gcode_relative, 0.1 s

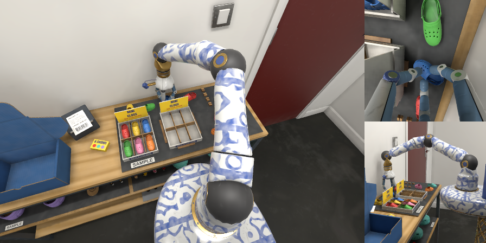R 600 35 46, -13 5 -99, 91 -38 -13, 20, tips 0 -16 145, 18 8 146, -18 8 146. Base. Head -17 56. Camera 8 130 732, 53 -16 -83, -29 -96 0

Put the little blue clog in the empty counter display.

G91 G1 X0.0 Y0.0 Z6.6 A0.0 B0.0 C0.0 S5.6
